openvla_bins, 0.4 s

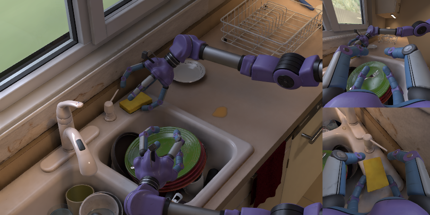R -100 -46 2036, -72 67 19, 14 -12 98, 95, tips 0 -56 179, 56 0 179, 3 58 179, -58 -1 179. L 15 103 1688, 26 -64 73, 67 -42 -61, 70, tips 0 46 178, 44 0 177, 0 -44 177, -44 0 177. Camera 1362, -3 -75 -66

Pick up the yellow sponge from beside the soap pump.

128 128 128 128 128 128 111 128 131 128 124 128 127 130 117 126 130 128 127 128 128 128 128 128 128 89 128 127 128 127 128 128 128 129 128 129 128 128
